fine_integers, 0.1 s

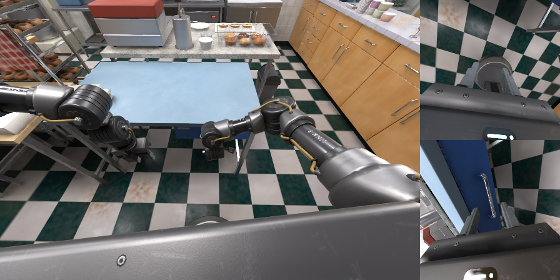R 565 -69 798, 73 -7 -68, -68 8 -73, 49. L 417 227 917, 8 -8 -99, 0 -100 9, 50. Base. Head -6 54. Camera 123 -7 1423, 58 -6 -81, -10 -100 0
56510,-6862,79821,-16487,18409,-7932,4879,41717,22714,91653,30536,57,1298,4969,0,0,0,-993,9477

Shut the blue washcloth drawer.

54266,-7335,81905,-16505,18410,-7949,5579,41703,22729,91650,30535,56,1307,4969,11,0,3,-1003,9475
